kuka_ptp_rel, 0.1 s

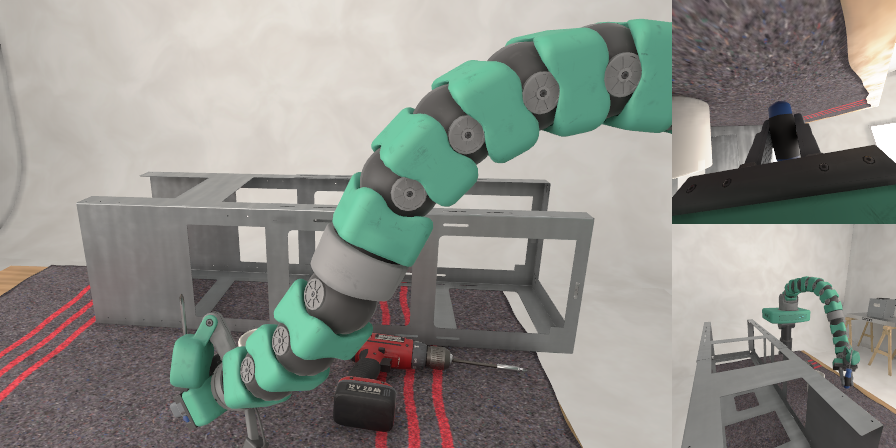R joints 2 28 -7 18 61 -12 -27, 809 -51 788, 70 -41 -58, 49 87 -1, 29. Torso joints 422. Camera 520 536 1257, 12 -95 -30, -99 -12 0

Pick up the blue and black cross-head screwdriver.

PTP_REL {A1 -0.09, A2 -0.08, A3 0.10, A4 0.07, A5 -0.17, A6 0.03, A7 0.12}
GRIP(24.0)
SET_torso({t1 9.7})
